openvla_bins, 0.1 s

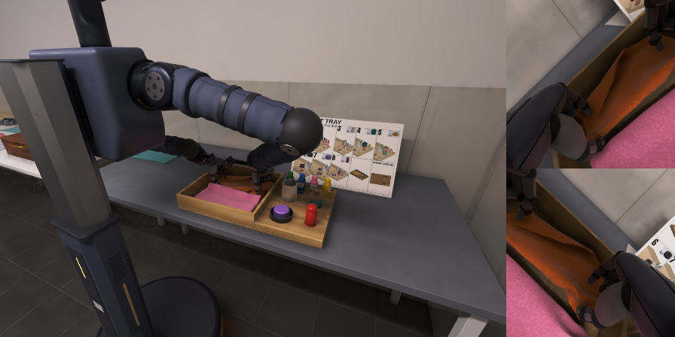R 25 76 975, 1 83 55, 21 -54 81, 23, tips 15 21 125, 15 73 125, 6 43 73, -10 41 62, -21 39 58. L -141 47 1043, 12 85 51, -59 47 -66, 23, tips 15 -20 124, 15 -73 125, 6 -44 71, -10 -41 63, -22 -39 57. Base. Camera 534, -2 -90 -43

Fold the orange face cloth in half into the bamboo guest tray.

128 125 127 128 128 128 58 128 128 128 128 128 128 128 128 128 128 128 128 128 128 128 128 125 127 128 128 128 57 128 128 128 128 129 128 128 128 128 128 128 128 128 128 129 128 128 128
